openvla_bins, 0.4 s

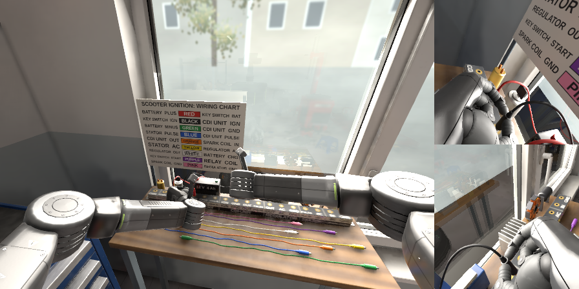R 151 168 653, -10 42 90, 99 -7 14, 1, tips 18 34 106, 18 57 108, 7 45 65, -10 42 58, -22 41 52. L -139 187 732, 19 1 98, 98 11 -19, 1, tips 18 -35 106, 19 -57 107, 7 -44 64, -10 -43 57, -22 -42 51. Base. Camera 547, 0 -90 -43

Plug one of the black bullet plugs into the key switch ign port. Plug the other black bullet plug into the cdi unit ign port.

128 128 128 128 128 128 2 128 128 128 128 128 128 128 128 128 128 128 128 128 128 128 129 130 127 128 128 128 0 129 119 122 130 136 122 128 128 128 128 128 128 128 128 128 128 128 128
